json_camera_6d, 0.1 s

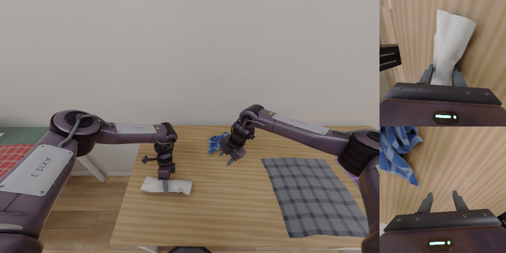R 177 159 709, -17 69 70, 49 67 -55, 49. L -111 279 679, 0 95 33, -1 -33 95, 46. Base. Head 0 45. Camera 1533, 0 -70 -71
{"right": {"position": [0.177, 0.159, 0.709], "rotation": [0.852, -0.250, 0.459, 0.494, 0.674, -0.549], "gripper": 0.049}, "left": {"position": [-0.111, 0.279, 0.679], "rotation": [-1.000, 0.005, -0.008, -0.009, -0.325, 0.946], "gripper": 0.046}, "base": [0.000, 0.000, 0.000], "head": [-0.002, 0.786]}

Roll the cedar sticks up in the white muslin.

{"right": {"position": [0.177, 0.159, 0.709], "rotation": [0.852, -0.251, 0.459, 0.494, 0.674, -0.550], "gripper": 0.049}, "left": {"position": [-0.111, 0.276, 0.684], "rotation": [-1.000, 0.005, -0.008, -0.010, -0.397, 0.918], "gripper": 0.043}, "base": [0.000, 0.000, 0.000], "head": [-0.001, 0.786]}
